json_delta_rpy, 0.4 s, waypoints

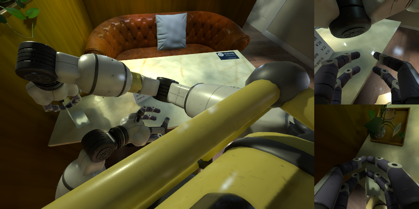R 704 176 197, 46 25 -85, 14 -97 -21, 0, tips 30 -11 236, 29 13 236, -29 12 236, -29 -12 236. L 401 -218 97, 15 -85 -50, -98 -18 0, 45, tips 29 36 235, 29 -36 234, -29 -36 234, -29 36 234. Camera 132 -37 688, 50 -31 -81, -52 -85 0

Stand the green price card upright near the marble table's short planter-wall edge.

{"right": {"position": {"x": 20.1, "y": 64.1, "z": -30.1}, "rotation": {"roll": 2.5, "pitch": -6.0, "yaw": 17.8}, "thumb": {"thumb_x": -0.1, "thumb_y": 11.5, "thumb_z": -4.8}, "index": {"index_x": 0.0, "index_y": -16.0, "index_z": -6.8}, "middle": {"middle_x": 0.0, "middle_y": -13.9, "middle_z": -5.8}, "ring": {"ring_x": 0.0, "ring_y": 13.8, "ring_z": -5.7}}, "left": {"position": {"x": 0.2, "y": 0.0, "z": 0.0}, "rotation": {"roll": 0.0, "pitch": 0.1, "yaw": -0.1}, "thumb": {"thumb_x": 0.0, "thumb_y": 0.7, "thumb_z": 0.1}, "index": {"index_x": 0.0, "index_y": -0.6, "index_z": 0.3}, "middle": {"middle_x": 0.0, "middle_y": -0.5, "middle_z": 0.3}, "ring": {"ring_x": 0.0, "ring_y": 0.7, "ring_z": 0.3}}}
